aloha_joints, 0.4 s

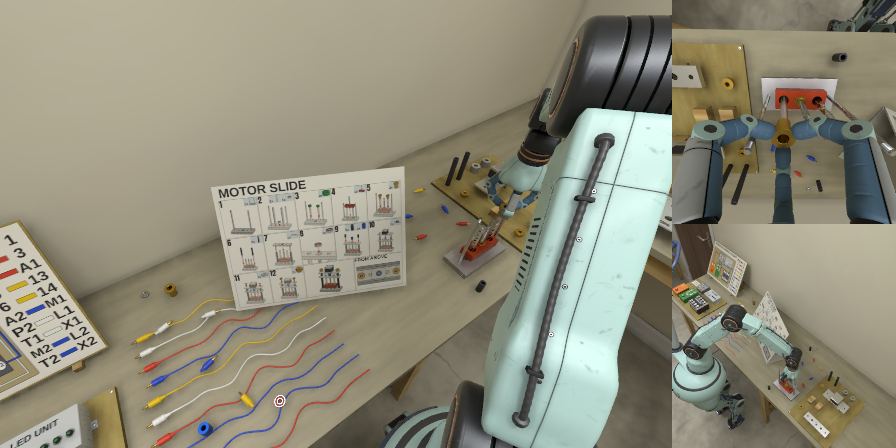R joints 59 32 90 8 55 -125, 268 -468 150, -1 0 -100, 48 88 0, 21, tips 0 -19 132, 16 9 132, -16 8 132. Torso joints 278. Base. Camera 39 167 696, 56 -37 -74, -55 -84 0
[1.035, 0.560, 1.567, 0.134, 0.956, -2.178, 0.15, 0.000, -0.019, 0.132, 0.016, 0.009, 0.132, -0.016, 0.008, 0.132, 0.278, 0.000, 0.000, 0.000]

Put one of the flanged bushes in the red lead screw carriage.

[1.033, 0.568, 1.575, 0.136, 0.937, -2.179, 0.04, 0.000, -0.014, 0.129, 0.009, 0.004, 0.128, -0.010, 0.005, 0.128, 0.278, 0.000, 0.000, 0.000]
